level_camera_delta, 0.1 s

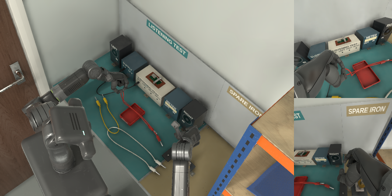R 223 1311 731, -29 77 57, 89 0 45, 10, tips 18 29 107, 18 65 108, 6 43 74, -10 40 66, -22 39 60. L -48 1401 998, 30 90 -31, -71 -1 -70, 0, tips 18 -38 107, 19 -51 109, 7 -45 62, -10 -43 56, -22 -42 51. Base. Camera 2311, 4 82 57, 100 -5 0

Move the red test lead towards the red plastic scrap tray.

R500500500500500500501t500500499i500500500m500500501r500500500l501500501 L497545501502490501500t501488493i503513490m500500500r500500500l500500500 B500500500
